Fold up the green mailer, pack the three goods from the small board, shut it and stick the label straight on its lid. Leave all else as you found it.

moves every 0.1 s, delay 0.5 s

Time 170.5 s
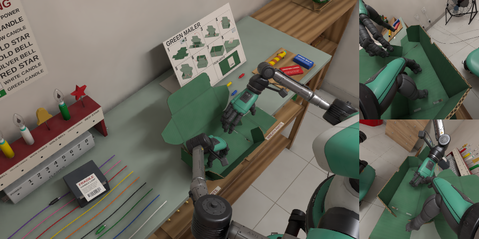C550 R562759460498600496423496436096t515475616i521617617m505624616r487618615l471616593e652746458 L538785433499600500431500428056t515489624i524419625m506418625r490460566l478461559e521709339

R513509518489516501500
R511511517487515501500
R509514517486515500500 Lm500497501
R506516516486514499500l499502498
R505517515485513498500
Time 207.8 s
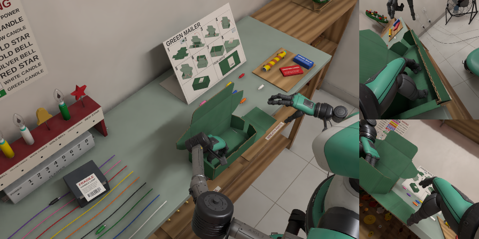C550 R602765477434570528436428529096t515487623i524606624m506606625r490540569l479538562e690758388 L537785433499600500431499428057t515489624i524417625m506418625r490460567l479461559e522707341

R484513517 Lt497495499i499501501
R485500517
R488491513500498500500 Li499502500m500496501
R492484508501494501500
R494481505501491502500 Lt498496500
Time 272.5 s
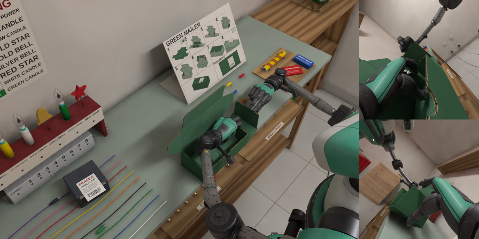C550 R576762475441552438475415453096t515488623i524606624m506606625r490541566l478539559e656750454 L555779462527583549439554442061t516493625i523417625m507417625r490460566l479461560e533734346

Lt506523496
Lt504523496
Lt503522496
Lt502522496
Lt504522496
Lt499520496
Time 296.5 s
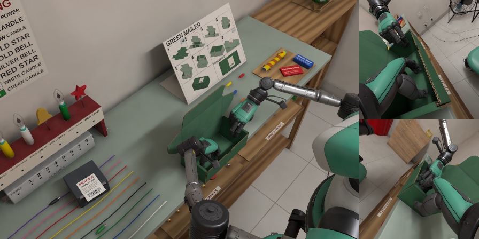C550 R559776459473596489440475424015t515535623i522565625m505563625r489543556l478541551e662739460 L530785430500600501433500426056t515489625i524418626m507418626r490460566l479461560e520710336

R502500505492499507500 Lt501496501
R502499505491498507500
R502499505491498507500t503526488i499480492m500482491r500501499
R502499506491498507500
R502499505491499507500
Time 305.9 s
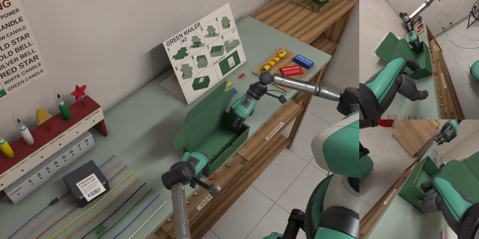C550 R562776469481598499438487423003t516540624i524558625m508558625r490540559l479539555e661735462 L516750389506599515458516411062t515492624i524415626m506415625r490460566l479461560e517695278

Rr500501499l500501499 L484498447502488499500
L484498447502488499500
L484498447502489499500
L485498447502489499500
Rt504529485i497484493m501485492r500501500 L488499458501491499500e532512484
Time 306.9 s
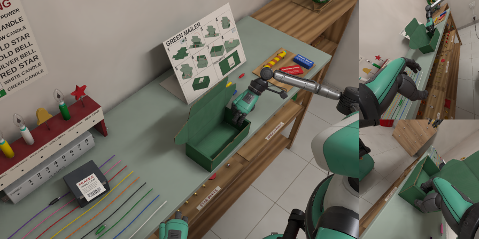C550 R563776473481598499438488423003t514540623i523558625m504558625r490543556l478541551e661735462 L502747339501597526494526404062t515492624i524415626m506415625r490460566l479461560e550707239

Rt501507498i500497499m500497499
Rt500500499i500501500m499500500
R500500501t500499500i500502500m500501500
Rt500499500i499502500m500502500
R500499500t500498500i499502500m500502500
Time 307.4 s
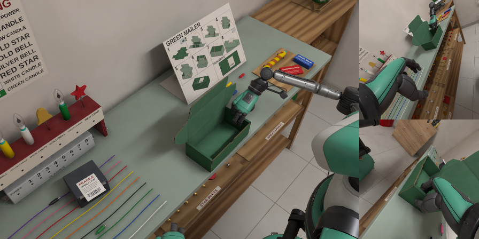C550 R563776473481598499438488423004t514539624i523558625m506558625r490543556l478542551e661735462 L500747333500597526498526403062t515492624i524415626m506415625r490460566l479461560e554709238

Rt500493500i500505500m500506500r500499501l500499501
R500498500t501486500i501511500m500511500r500500503l500499502
R500496500t501483500i501516500m501516500r500499505l501498505
R501485498t501482500i501518500m501518500r500497505l501499503
R503472497t500482500i500518500m501518500r500498506l501498505e505486505
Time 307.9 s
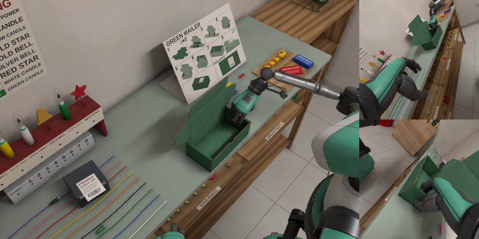C550 R563776473482598499438488423009t514536624i522561625m505560625r490543556l478542551e661735462 L500747333500597526498526403062t515492624i524415626m506415625r490460566l479461560e554709238

R506464499500498499500t500482500i500518500m500518500r500500503l501499504
R510465502499495498500t500486500i500512500m500512500r500501503
R515474509499490496500i500506500r500500502
R521483517499485494500l500500501
R523490522499482493500
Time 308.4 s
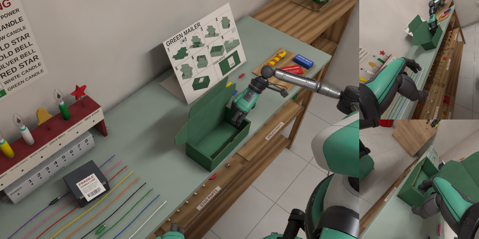C550 R563772473481598499438488423047t515517624i523579626m506579625r490541561l478540555e661734463 L500747333501597526498526403062t515492624i524415626m506415625r490460566l479461560e554709238

R522493523499481493500r500499501
R518497522500480494500e475497506
R514499521501480497500e477492506
R509502521501480499500e478488506
R506503521502480500500e478486506
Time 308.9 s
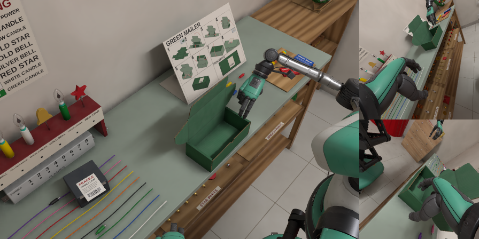C550 R571758477487599496450490414078t515500624i523594626m506593625r490541565l479539559e660728466 L500747333500597526498526403062t515492624i524415626m506415625r490460566l479461560e554709238

R504505520502480502500e479485506
R502506520502480503500e481479506
R501506520502480503500e480473506
R501507520502481503500e479472504
R501506520502481504500e478474502
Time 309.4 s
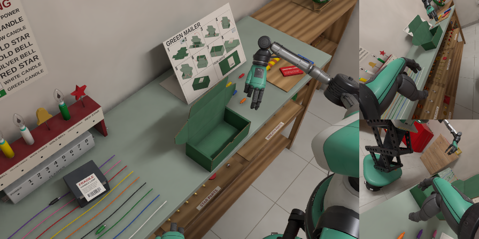C550 R579758489495600494485493401078t515500624i523594626m506593625r490540566l479539559e646724469 L500747333500597526498526403062t515492624i524415626m506415625r490460566l479461560e554709238

R501507520502481504500e475476500
R501507520502480504500e471479498
R501506519503481503500e471483496
R501504513502488502500e481491496
hold
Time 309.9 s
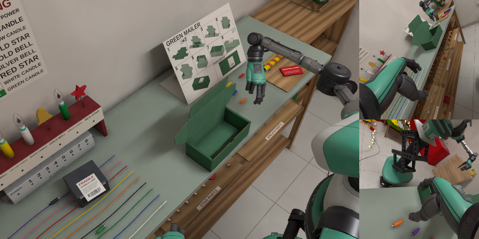C550 R579760499491599494516495401078t515500624i523594626m506593625r490540566l479539559e638714471 L500747333500597526498526403062t515492624i524415626m506415625r490460566l479461560e554709238

hold
hold
hold
hold
hold
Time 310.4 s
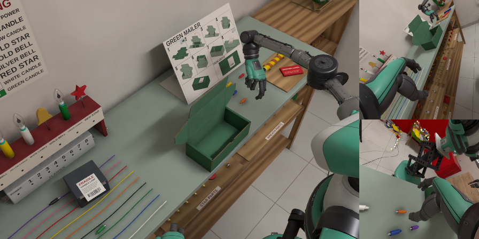C550 R579763507487599494543500410078t515500624i523594626m506593625r490540566l479539559e625705470 L500747333501597526498526403062t515492624i524415626m506415625r490460566l479461560e554709238

R502499499
R502498498
hold
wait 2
B500499499
B502492494
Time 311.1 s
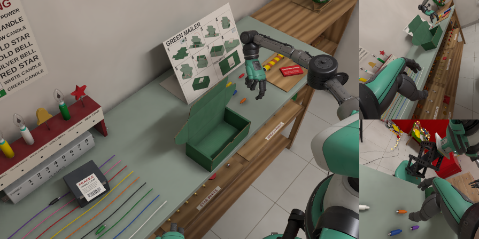C550 R580763507488599494543500410078t515500624i523594626m506593625r490540566l479539559e625705470 L500747333501597526498526403062t515492624i524415626m506415625r490460566l479461560e554709238

B506479486
B509464477
B511452469
B513443463
B515439460
B515439459
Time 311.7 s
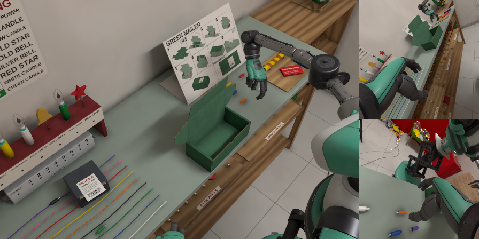C550 R582762508488599494542500409078t515500624i523594626m506593625r490540566l479539559e630705474 L500747336501596527497527404062t515492624i524415626m506415625r490460566l479461560e553709242

B513442461
B512449466
B510459473
B507473482
B503487491
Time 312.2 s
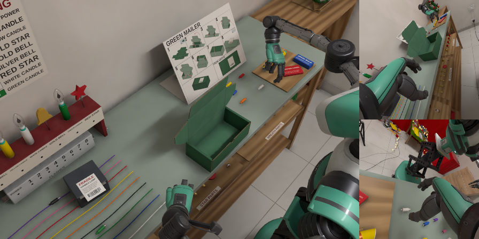C550 R607763535487599495532500405078t515500624i523594626m506593625r490540566l479539559e649705494 L508747372503597526487526404062t515492624i524415626m506415625r490460566l479461560e551709271

hold
hold
hold
hold
hold
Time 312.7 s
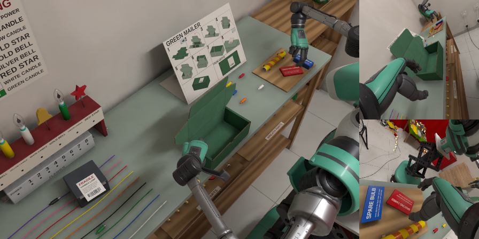C550 R636763560486599496522499402078t515500624i523594626m506593625r490540566l479539559e673705513 L520747408506597525477525406062t515492624i524415626m506415625r490460566l479461560e551709302

hold
hold
hold
hold
hold
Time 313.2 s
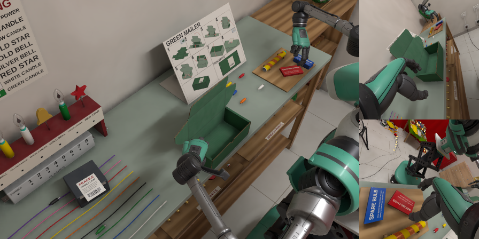C550 R637762559487599497521500402078t515500624i523594626m506593625r490540566l479539559e674705514 L520747408506597525477526406062t515492624i524415626m506415625r490460566l479461560e551709303

R500517501t500505500i500496500m500496500
R499534501
R499543500t500504500m500496500
R499539501t500505501
R500532501t500500501i500499500
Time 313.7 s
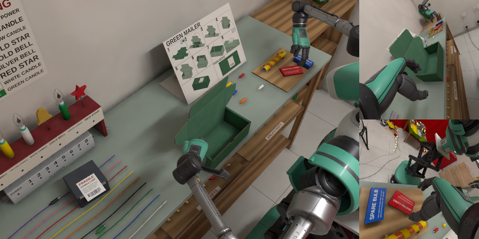C550 R637762559487599497521500402078t515500624i523594626m506593625r490540566l479539559e674705514 L520747408506597525477526406062t515492624i524415626m506415625r490460566l479461560e551709303

R500524500
R500513500t500498500
R500506500
Rt500503500i500498500m500497500
Rt500511500i500495500m500494499r500500497l500500498
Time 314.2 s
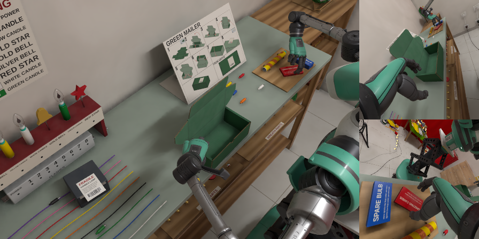C550 R636777559487599496521499402069t515505624i523590626m506589625r490540566l479539559e669712513 L520747408506597525477526406062t515492624i524415626m506415625r490460566l479461560e551709303

Rt501517499i500492500m500492499l501500497
R499504501t501516499m500493499r500500497
R499503501t501514499i500490500m500494500r500500497l501501497
R500502502t501511499i500487500m500492500r500500497
R500502502i500487500m500490499r500500497l500500498
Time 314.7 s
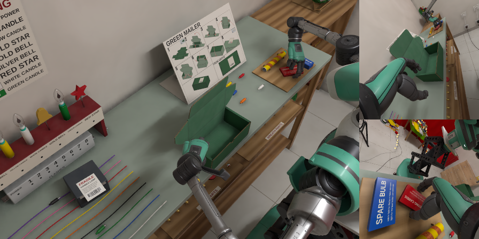C550 R637782559487599496521499402069t515504625i523588625m506589625r490540566l479539559e665715512 L520747408506597525477526406062t515492624i524415626m506415625r490460566l479461560e551709303

Rt500511499m500489499r500500497l500500498
Rt500512498m500489498l500500498
Rt500513498r500501497l500501498
Rl500501498
hold
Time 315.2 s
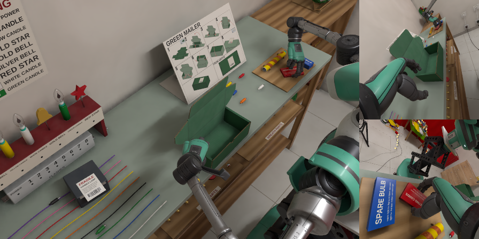C550 R636782559487599496522499402052t515516624i523583625m506582625r490540561l479540555e666715512 L520747408506597525477526406062t515492624i524415626m506415625r490460566l479461560e551709303

Rt499513498r499501499l500501499
hold
R500499501 L500500500500499500500
R499483501r500502499 L498500495503494498500
R497466498501501500500e521478504 L497499490507488495500
R489460486501504500500 L497499486509484494500
R480466471500506500500 L497499485510484494500
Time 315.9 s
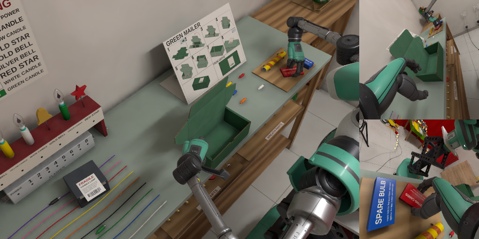C550 R636782559487599496521499402051t515515624i523582625m506581625r490541557l478541551e666715512 L520747408506597525477526406062t515492624i524415626m506415625r490460566l479461560e551709303

R472476462500508501500 L496500485509484494500
R467484458499510501500 L496500486509484493500
R466489456499510500500e519495497 L496500487509484493500
R465490455499510500500e513494498 L496500487509484494500e531512492
R465489455499510501500 L496500486509484494500
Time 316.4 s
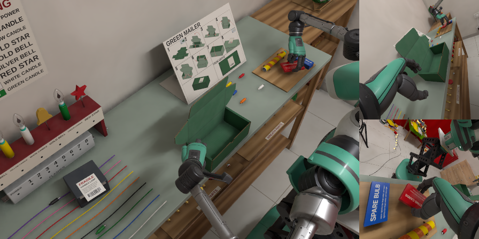C550 R633771556487599498518500402051t514514624i524580626m506580625r490543556l478542551e677707513 L519747405507593535494535407062t515492624i524415626m506415625r490460566l479461560e561713297

R465490454499511501500 L497500487509485494500
R465490455499510501500 L498500492505490496500
R465490455499510500500t501514498i500495499e499496500
R464491456499510501500e494495501
R463492456499511501500e492496501
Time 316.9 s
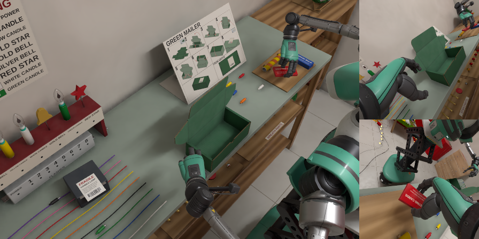C550 R619764537487599500504501400051t514514624i524580626m506580625r490543556l478542551e686704512 L517746399505587550522548415062t515492624i524415626m506415625r490460566l479461560e573717292

R463493456500511501500e487497502
R463494456500511502500e486497502
R462495456500511502500e483497502
R461496457500511502500e478497502
R461498457501511502500e473495501
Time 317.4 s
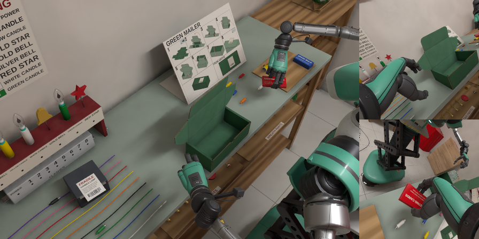C550 R602759514487599502486501401051t514514624i524580625m506580625r490543556l478542551e686703512 L516746396502582557536552423062t515492624i524415626m506415625r490460566l479461560e580719290

R460499458501511503500e470494500
R459498458501512503500
R459501458500512503500
R459500458501512503500e461491494
R459500458501512504500e460485491
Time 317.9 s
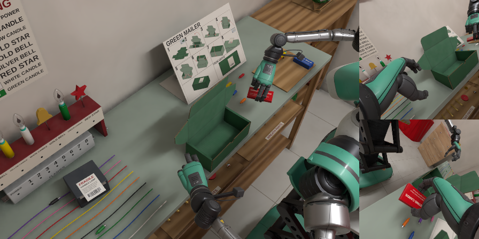C550 R583756492486599506467501405051t515514624i524580625m506580625r490543556l478542551e677701513 L516746396502582557536552423062t515492624i524415626m506415625r490460566l479461560e580719290

R459500458501512504500t502515499i499495500
R459501458501511503500
R460501461501510503500
R462502465501508502500e457488477
R464503471501505502500e461495477
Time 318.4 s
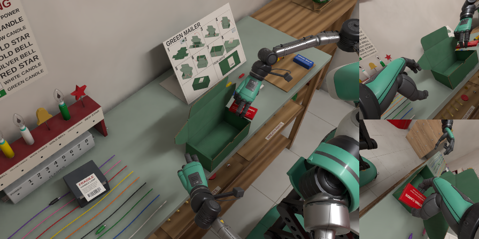C550 R563757472485598510449501414051t515514624i524580625m506580625r490543556l478542551e660698512 L516746396502582557536552423062t515492624i524415626m506415625r490460566l479461560e580719290

R468504477e467500479
R480503486t499514498e480504487
R491501495e491502494
Re499499499 L501499500
hold
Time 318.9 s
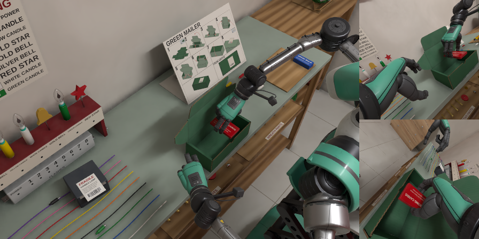C550 R542757451483597516434501425051t516514625i523581625m506580625r490543556l478542551e634690501 L516746396502582557536552423062t515492624i524415626m506415625r490460566l479461560e580719290

hold
R497513503499500500500
R495527505498500499500
R496537505497500497500
R498537503497500496500e493523497
